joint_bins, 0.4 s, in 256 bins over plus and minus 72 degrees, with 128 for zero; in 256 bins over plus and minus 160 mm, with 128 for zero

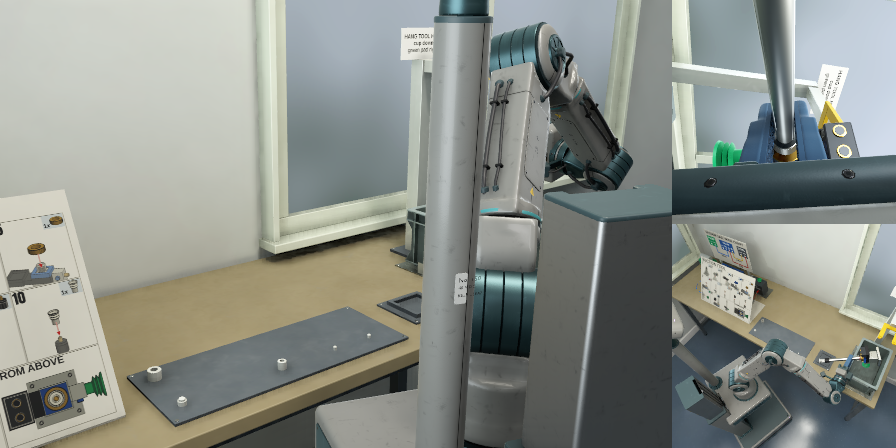R joints 30 33 -29 102 115 93 -55, 581 -323 361, 93 35 8, -16 21 96, 16. Torso joints 499. Base. Camera -665 463 610, 91 -30 -29, -31 -95 1

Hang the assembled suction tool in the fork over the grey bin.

133 137 128 119 139 139 95 0 128 128 128 128
